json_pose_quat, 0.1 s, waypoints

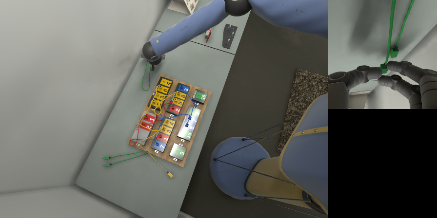R 1006 -86 906, 47 -41 -78, 82 54 21, 0, tips 0 -12 158, 15 18 163, -15 1 157. Base. Camera 444 428 2005, 23 -22 -95, -79 -61 -5
{"arm": {"position": [1.006, -0.086, 0.906], "rotation": [0.326, 0.478, 0.813, -0.063], "gripper": 0.000, "thumb": [0.000, -0.012, 0.158], "index": [0.015, 0.018, 0.163], "middle": [-0.015, 0.001, 0.157]}, "base": [0.000, 0.000, 0.000]}

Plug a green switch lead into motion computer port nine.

{"arm": {"position": [1.004, -0.089, 0.989], "rotation": [0.235, 0.507, 0.829, -0.005], "thumb": [0.000, 0.001, 0.150], "index": [0.015, 0.000, 0.154], "middle": [-0.015, -0.004, 0.155]}}
